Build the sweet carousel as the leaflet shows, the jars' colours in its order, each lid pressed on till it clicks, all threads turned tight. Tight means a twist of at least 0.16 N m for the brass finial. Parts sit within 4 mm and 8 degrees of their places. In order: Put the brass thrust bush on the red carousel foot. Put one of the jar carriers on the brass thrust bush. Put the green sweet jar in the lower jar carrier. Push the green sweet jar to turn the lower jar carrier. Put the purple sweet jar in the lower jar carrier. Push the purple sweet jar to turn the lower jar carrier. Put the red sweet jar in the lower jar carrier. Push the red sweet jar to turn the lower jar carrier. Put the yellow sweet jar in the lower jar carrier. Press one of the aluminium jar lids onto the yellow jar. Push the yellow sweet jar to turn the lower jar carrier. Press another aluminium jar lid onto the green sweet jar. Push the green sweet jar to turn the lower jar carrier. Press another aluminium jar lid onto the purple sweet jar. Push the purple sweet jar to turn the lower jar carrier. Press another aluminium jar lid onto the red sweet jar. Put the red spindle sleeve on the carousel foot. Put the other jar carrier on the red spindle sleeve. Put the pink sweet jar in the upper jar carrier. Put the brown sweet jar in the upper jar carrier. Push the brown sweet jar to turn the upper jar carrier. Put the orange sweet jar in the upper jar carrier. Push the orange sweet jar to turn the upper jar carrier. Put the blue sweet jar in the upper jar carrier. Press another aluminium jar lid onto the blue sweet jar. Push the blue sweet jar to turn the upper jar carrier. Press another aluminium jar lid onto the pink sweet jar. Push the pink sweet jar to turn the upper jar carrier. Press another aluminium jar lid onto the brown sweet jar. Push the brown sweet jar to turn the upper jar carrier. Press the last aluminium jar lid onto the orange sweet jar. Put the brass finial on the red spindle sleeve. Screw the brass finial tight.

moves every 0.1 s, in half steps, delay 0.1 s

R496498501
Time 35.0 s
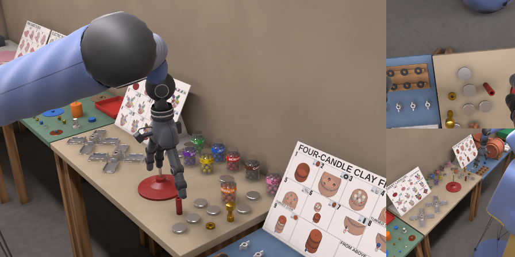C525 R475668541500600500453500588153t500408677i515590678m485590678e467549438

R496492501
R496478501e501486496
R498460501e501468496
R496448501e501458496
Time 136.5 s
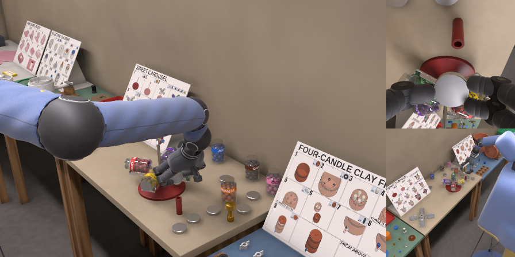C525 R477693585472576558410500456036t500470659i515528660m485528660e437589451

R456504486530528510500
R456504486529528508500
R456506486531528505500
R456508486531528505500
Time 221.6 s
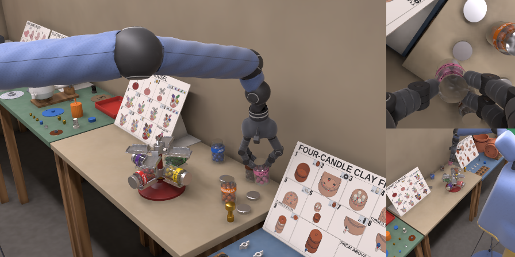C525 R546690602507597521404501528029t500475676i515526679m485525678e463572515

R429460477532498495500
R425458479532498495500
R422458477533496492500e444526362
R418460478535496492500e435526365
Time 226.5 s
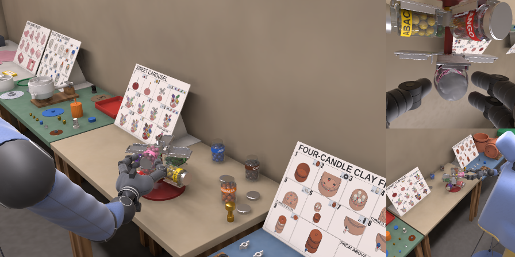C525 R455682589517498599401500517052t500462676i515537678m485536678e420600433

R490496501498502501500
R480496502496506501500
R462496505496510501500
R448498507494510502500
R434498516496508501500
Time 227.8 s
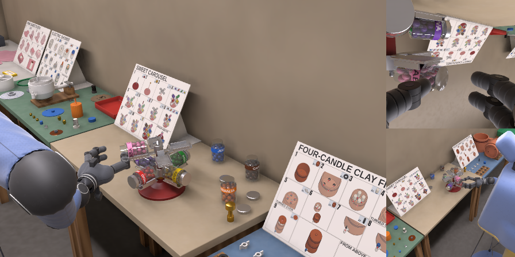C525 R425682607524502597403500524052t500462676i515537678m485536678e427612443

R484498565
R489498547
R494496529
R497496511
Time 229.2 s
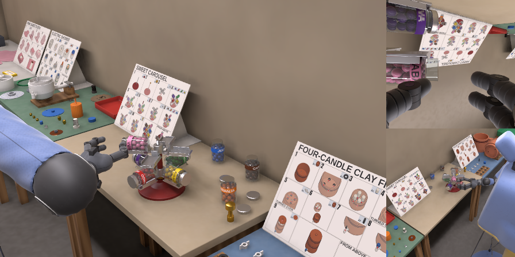C525 R425677617524503597403500524052t500462676i515537678m485536678e431614448

R582442467483504505500
R594446478473506508500
R599454489465506510500
R603462494462506511500
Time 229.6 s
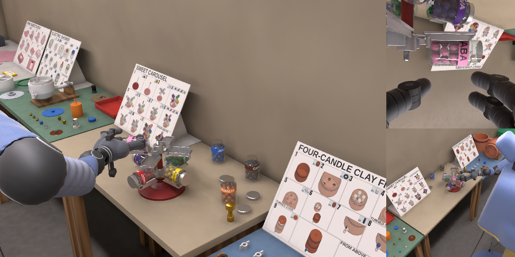C525 R444668612527521594404499528052t500462676i515537678m485536678e422598435

R606470500462508511500
R606478506460508512500
R606486512460508512500e544474541
R606494514460510514500e559472560
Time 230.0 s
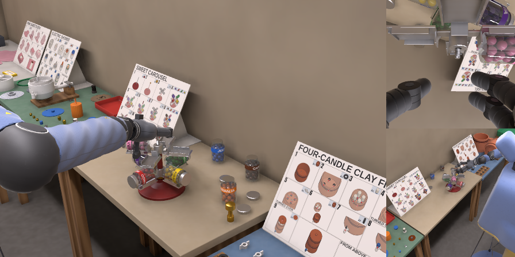C525 R465664612529544585405500532052t500462676i515537678m485536678e422594435

R612500519458510514500e574472580
R609504522458510514500e582468594
R603512524458510514500
R602516526461508516500
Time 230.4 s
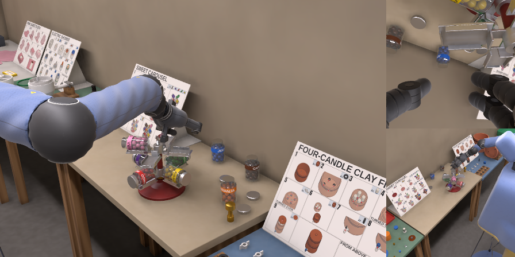C525 R491666616528570566408500539052t500462676i515537678m485536678e440586455

R600520529461508516500
R598526529461508516500e577466648
R593528533461510516500e569466655
R589530532463508515500e561480657
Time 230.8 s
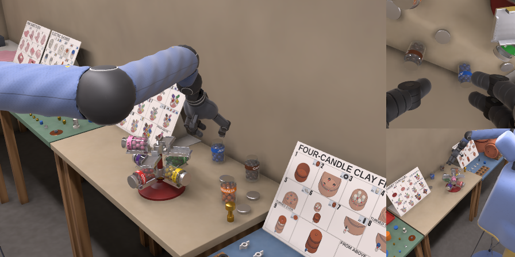C525 R510671620522586547410499543052t500462676i515537678m485536678e452581476

R582532530465508515500
R578532529469508514500
R568542526470506513500
R564538525472506512500
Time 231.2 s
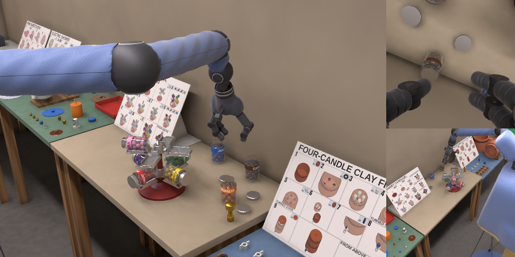C525 R528679625513596525413499549052t500462676i515537678m485536678e462577507

R557538525474506512500
R552540522476504509500
R543542518478504509500
R529536514481504508500
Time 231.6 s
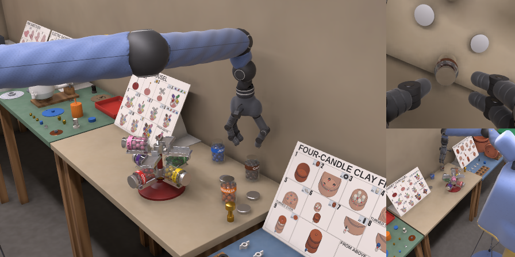C525 R541687629504600508415499552052t500462676i515537678m485536678e465578539

R513522509
R501508504
hold
hold
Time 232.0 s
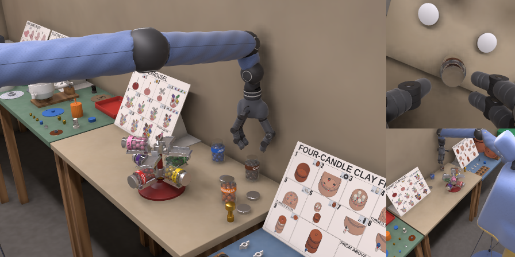C525 R544690631501600502416500554052t500462676i515537678m485536678e464581555

hold
hold
R494500502
R494500502
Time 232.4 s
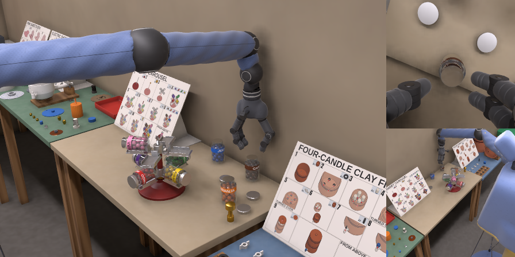C525 R544691631502600502415500553052t500462676i515537678m485536678e464581556

hold
hold
R498508499e497506524
R498522499498498501500e496508528
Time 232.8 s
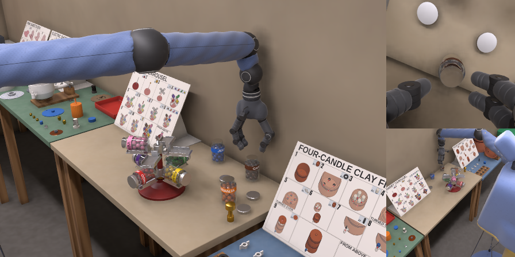C525 R544691631502600502415500553052t500462676i515537678m485536678e464581556

R498532499e498512528
R495538497498500499500e498526521
R498528499e499524519
R496526499
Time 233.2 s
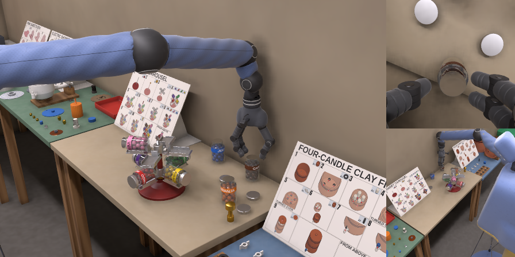C525 R544699631502600501415501553052t500462676i515537678m485536678e464582558

R496518501
R496512501
hold
hold
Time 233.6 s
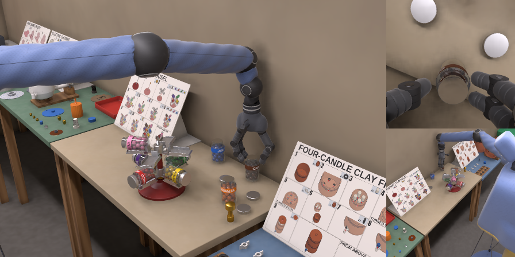C525 R544703631502600501415501553052t500462676i515537678m485536678e464585559

R496496499t500503500i500496500m500496500
Rt500504500m500495500
Rt500504500i500496500m500495500
Rt500504500i500496500m500495500
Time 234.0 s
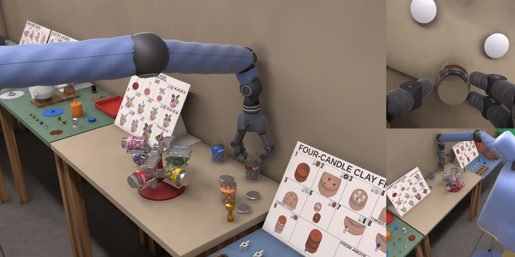C525 R544703631502600501415501553045t500466676i515533678m485532678e464585559

Rt500504500i500496500m500495500
Rt500504500i500496500m500495500
Rt500504500i500496500m500495500
Rt500504501i500496501m500495500
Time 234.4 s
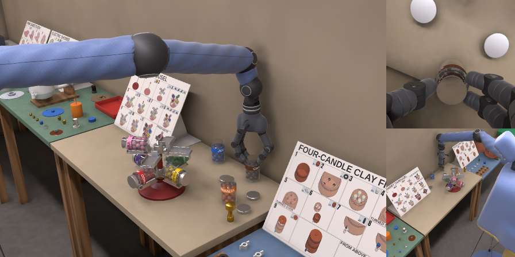C525 R544703631502600501415501553036t500470676i515529678m485528678e464585559

Rt500499501i500496501m500499500
Rt500499500i500495500m500500499
Rt500502499i500499499m500497499
Rt500514496i500491497m500490497
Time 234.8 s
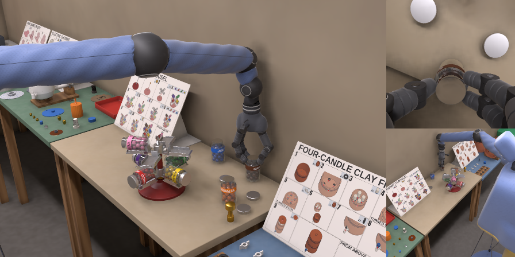C525 R544703631502600501415501553035t500469677i515526679m485527678e464585559

Rt500522493i500485495m500484495
Rt500523492i500483494m500482494
Ri500482494m500481494
Ri500481493m500479493
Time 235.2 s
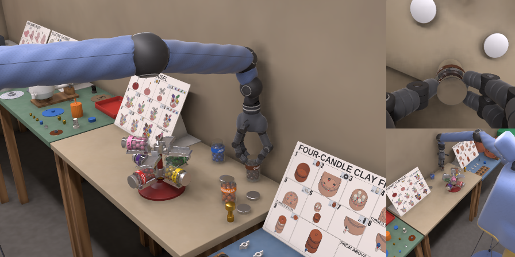C525 R544703631502600501415501553031t500473676i515526679m485527678e464585559

hold
Rt500521492i500480492m500478492
Rt500522492
Ri500479492m500477492
Rt500523491
Ri500478492
Rt500524491m500476491
Ri500477491m500475491
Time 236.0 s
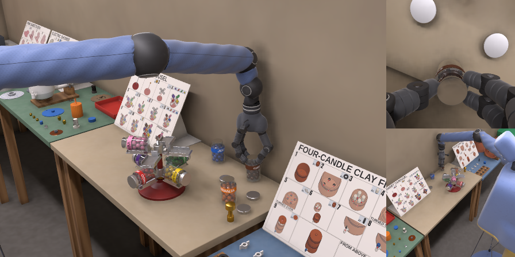C525 R544703631502600501415501553031t500474676i515526679m485527679e464585559

hold
Rt500525490i500476491m500474490
R496486499502500499500t500526490
R491474497503498497500i500475490
R482456489510496493500m500473490e508470429
R470444482517496489500e508464387
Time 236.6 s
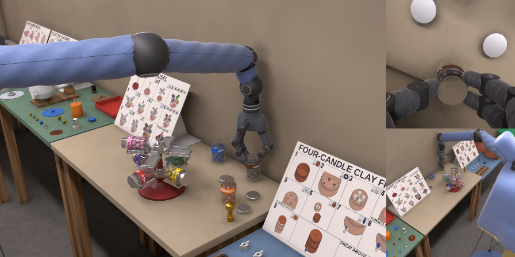C525 R543701630502600502415501553031t500474676i515526679m485527679e464584556

R459442475521496487500e503468363
R450448473524494489500e496484359
R448454474526492488500
R445456470528492488500
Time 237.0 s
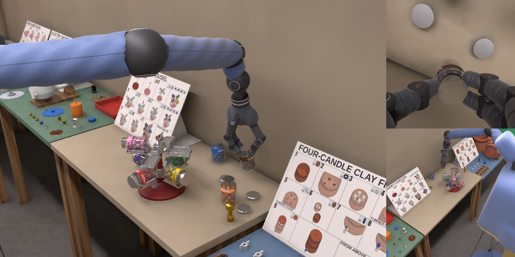C525 R535690625512598518413502549029t500474676i515524678m485526678e464575519

R440454468530492487500
R435456465530492487500
R430454462531492486500
R426456462533492486500e443524350
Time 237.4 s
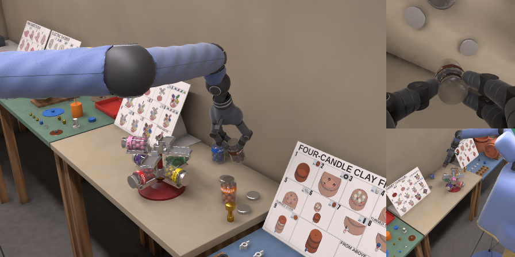C525 R525682620520592535411502545029t500474676i515524678m485526678e459577495

R423460460534492488500e436530356
R422462461536490487500e427536359
R420464457538490487500e417534360
R416470456538490487500
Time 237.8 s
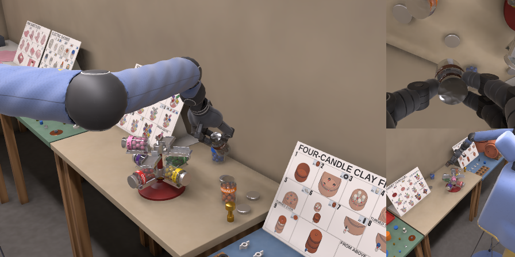C525 R510672612526579556409502541029t500474676i515524678m485526678e446582465

R416468456538490487500
R414474457538490487500
R412480457540490486500
R410488458540490486500i500478492m500473489
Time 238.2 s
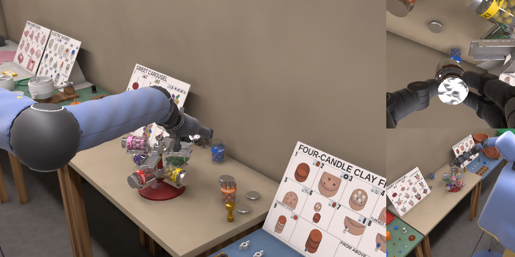C525 R492666603529559575406501535029t500474676i515524678m485526678e428588440

R410496458540490488500
R411504460540490488500
R410516464540490488500
R413528467538490489500
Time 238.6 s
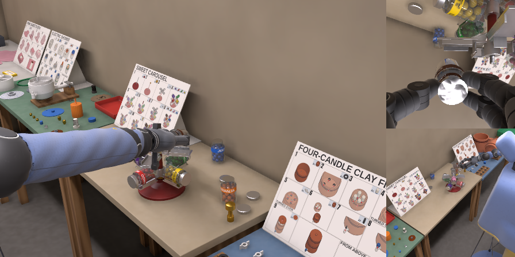C525 R474665595528534590405500530029t500474676i515524678m485526678e411591425

R419540472538490489500
R427548478536490489500
R445546485531492491500
R464536492521496494500
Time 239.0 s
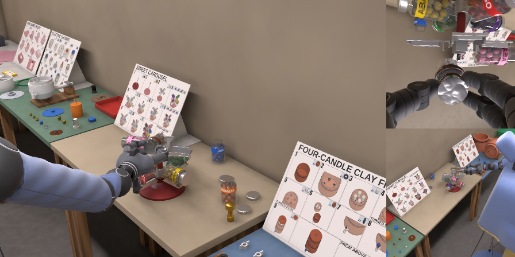C525 R457671589523508597403500523029t500474676i515524678m485526678e411594425

R480518497512498497500
hold
hold
hold
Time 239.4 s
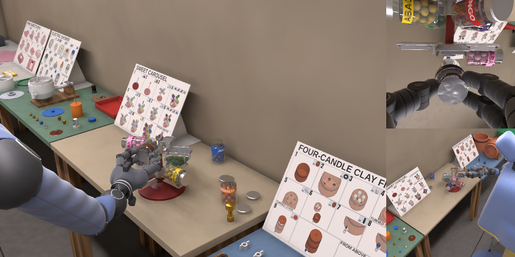C525 R453676588522498598402501522029t500474676i515524678m485526678e415598429

hold
hold
R498496501
R498494501
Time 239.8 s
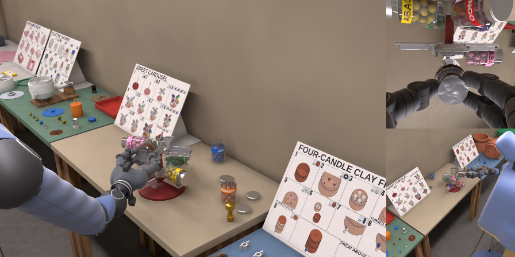C525 R453676588522498598402501522029t500474676i515524678m485526678e416598429

R498494501
hold
hold
R498504501502498499500
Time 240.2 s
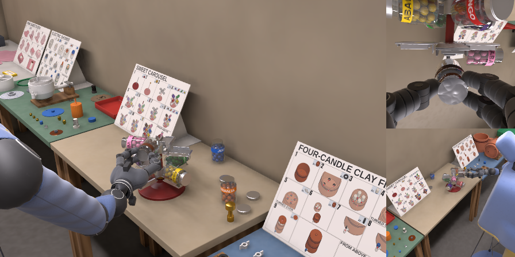C525 R453676588522498598402501522029t500474676i515524678m485526678e416598429

R498510501
R501518502504498499500
R501522504504498499500
R500522506
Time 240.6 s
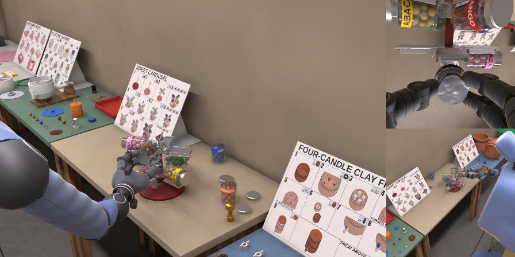C525 R454679588520496598402500520029t500474676i515524678m485526678e418599431

R498516507502498499500
R497510505
R499502502500500500500t500519494i500484495m500479492
R499500502t500506498i500494498m500493498
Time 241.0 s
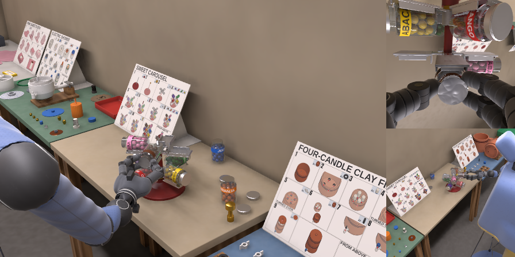C525 R454683589519495598402500519029t500474676i515524678m485526678e421602434

Rt500499500i500501500m500501500
Rt500498500i500502500m500502500
R496496501t500498500i500504500m500504500
Rt500497500i500504500m500504500
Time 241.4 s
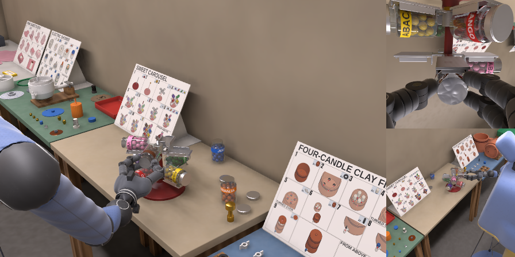C525 R454683589519495598402500519034t500472676i515526678m485528679e421603435

Rt500490500i500511500m500509500
Rt500492500i500509500m500507500
Ri500506500
hold
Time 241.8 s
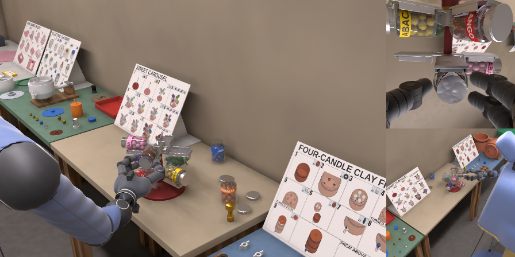C525 R454683589519495598402500519051t500463676i515536678m485536679e421603435

Rm500500499
R490496501498504501500
R480494502494506502500
R464492505492510502500
R450492509490512503500
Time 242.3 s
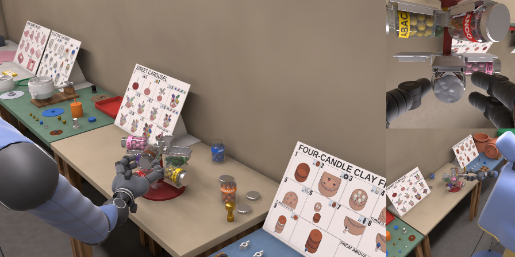C525 R452683590522498597402500522052t500462676i515537678m485536678e419602433

R436496515492510502500
R428496524
R425498537
R428498546
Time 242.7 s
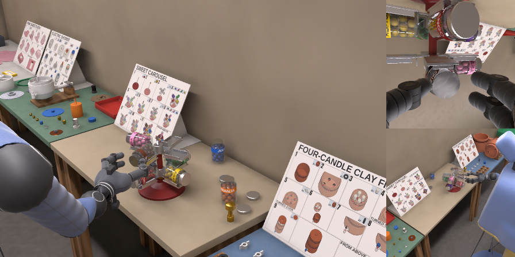C525 R440682592528502596404500528052t500462676i515537678m485536678e419603433

R434498557
R442498565
R453498573
R462498576
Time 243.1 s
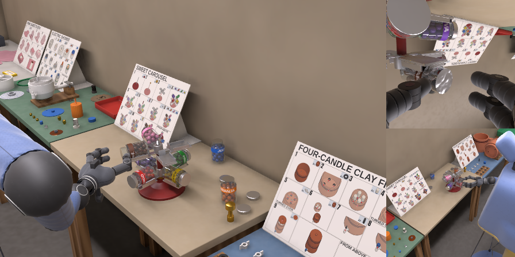C525 R427682604528502596404499528052t500462676i515537678m485537678e426611441

R474496573
R483496563e534530552
R490496545
R496496528
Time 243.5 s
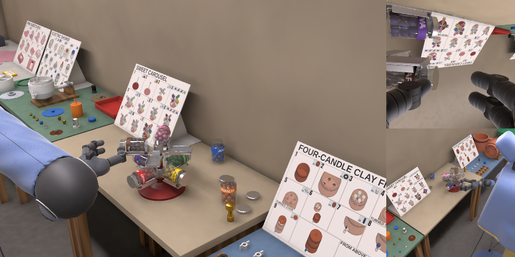C525 R421682620527502596404499528052t500462676i515537678m485537678e435621456

R497498511
R497498503
hold
hold
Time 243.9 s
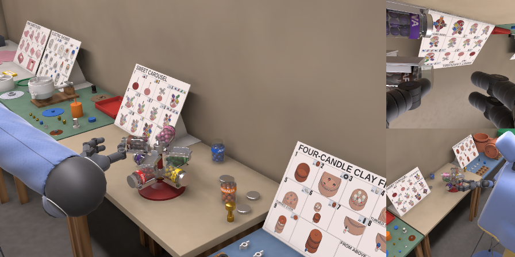C525 R421682622528502596404499528052t500462676i515537678m485537678e436622457

R506490486
R520482469498500501500
R541472450494500500500
R558466441488500502500
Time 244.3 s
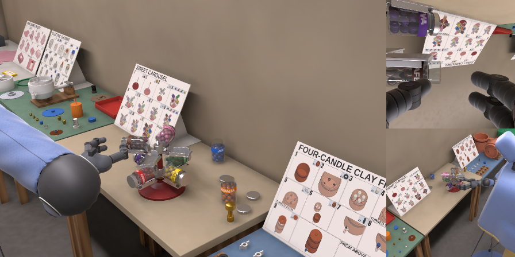C525 R424680618528503596404499528052t500462676i515537678m485537678e434619453

R568466442477500507500
R573470449467500510500
R575474457464500511500
R577480463462500511500
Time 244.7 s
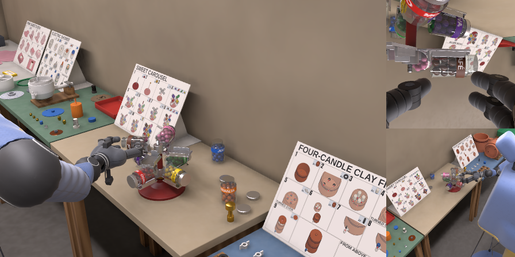C525 R439674607528521594404500528052t500462676i515537678m485537678e422601435

R580484468460500512500
R581486472460498512500
R582492475460500512500
R584494481460500512500
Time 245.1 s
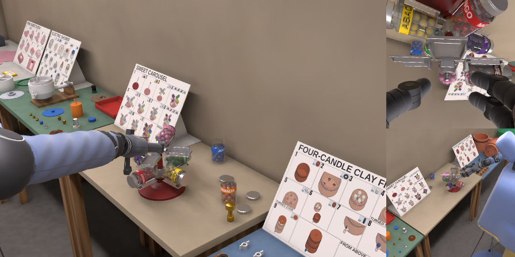C525 R457673600524547585404500528052t500462676i515537678m485537678e414592427

R586498487460500512500
R585502489460500512500e565486556
R584504494460500512500e576480571
R584506496457500511500
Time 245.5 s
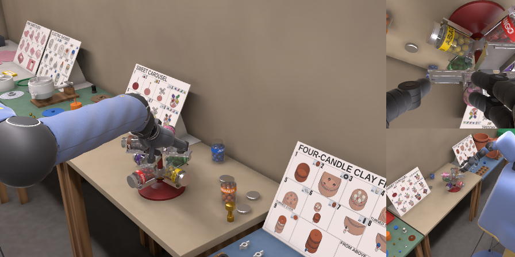C525 R478674595519572566404499528052t500462676i515537678m485537678e425589438

R584512500457500511500
R582514503458500513500
R583518505458500513500
R583520506459500510500e582472628
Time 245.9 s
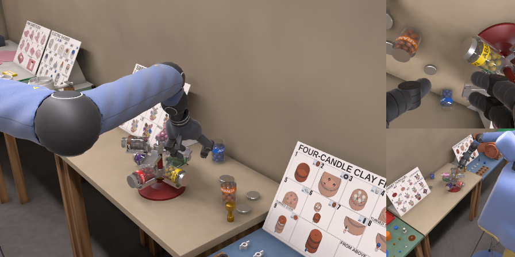C525 R494677594513588546404499529052t500462676i515537678m485537678e438586453

R579526508459500510500e578472642
R579528508459500510500e574474649
R576534509459500510500
R566538512461500509500
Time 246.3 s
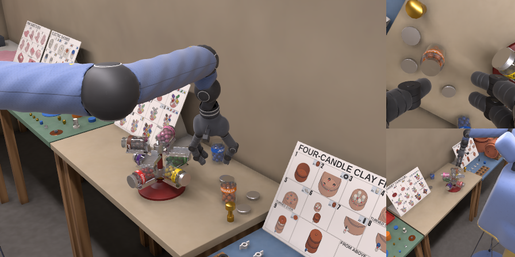C525 R512683594505598521404498529052t500462676i515537678m485537678e453581479

R545542510466500506500e542486640
R528528508478500502500e526476607
R511514503487500500500
hold
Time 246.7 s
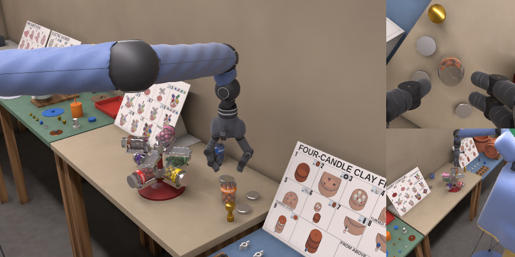C525 R521690595499600502405499530052t500462676i515537678m485537678e461576505

hold
hold
hold
hold
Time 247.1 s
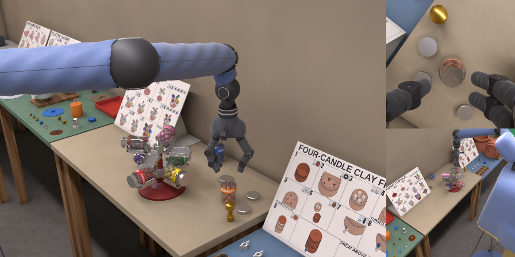C525 R521691595500600501404500530052t500462676i515537678m485537678e462575507

R497510503e502496514
R496522501e504496520
R496534499498498501500e504502522
R496540499
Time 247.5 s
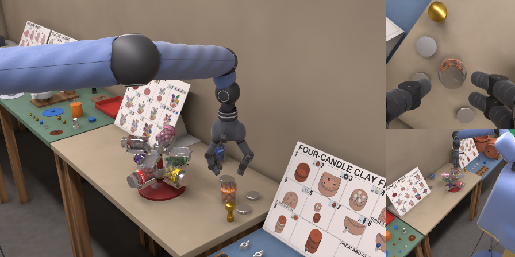C525 R521694595500600500404500530052t500462676i515537678m485537678e462574509

R496538501
R496526501
R496516501
R496510499
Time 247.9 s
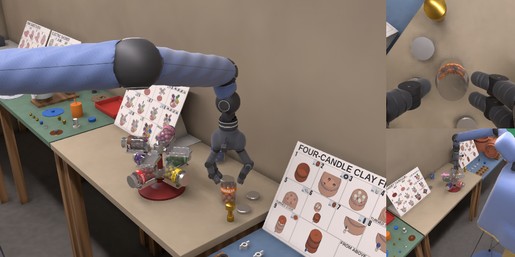C525 R521703595499600499404500529052t500462676i515537678m485537678e463577511

R498504501
R498498501
hold
Rt500504500i500496500m500496500
Ri500495500
